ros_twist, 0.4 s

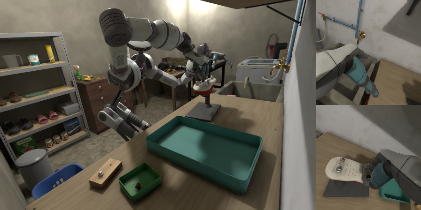R 630 -235 224, 1 2 -100, 81 -58 0, 10, tips 24 36 153, 24 76 154, 9 56 78. L 796 208 222, 19 -71 -68, -97 -23 -3, 119, tips 21 13 152, 30 -130 154, 6 -130 154. Camera 648 -1240 467, -27 89 -37, 96 25 -8

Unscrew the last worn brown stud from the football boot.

right_twist: {linear: {x: -0.002, y: 0.002, z: -0.004}, angular: {x: 0.03, y: 0.01, z: -2.04}}
right_gripper: {position: 0.010}
right_thumb: {thumb_x: -0.006, thumb_y: 0.001, thumb_z: 0.000}
right_index: {index_x: -0.002, index_y: 0.009, index_z: 0.003}
right_middle: {middle_x: 0.000, middle_y: -0.002, middle_z: 0.034}
left_twist: {linear: {x: 0.000, y: 0.000, z: 0.000}, angular: {x: 0.00, y: 0.00, z: 0.00}}
left_gripper: {position: 0.119}
left_thumb: {thumb_x: 0.000, thumb_y: 0.000, thumb_z: 0.000}
left_index: {index_x: 0.000, index_y: 0.000, index_z: 0.000}
left_middle: {middle_x: 0.000, middle_y: 0.000, middle_z: 0.000}
